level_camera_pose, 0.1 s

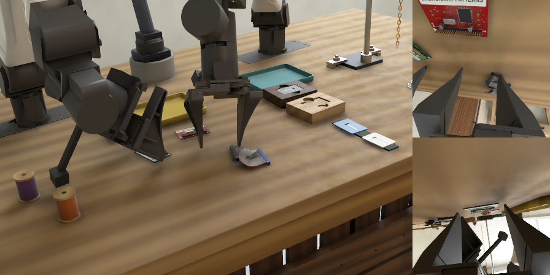R -130 389 766, 57 65 51, -68 2 73, 73. L -8 389 780, -1 88 -47, 99 8 13, 59. Camera 1265, -3 44 90, 100 8 0
R467597442557565551432502573073 L498597445499588453599508513059

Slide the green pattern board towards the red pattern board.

R467598442557564551432502573073 L501594445500590456598510519059
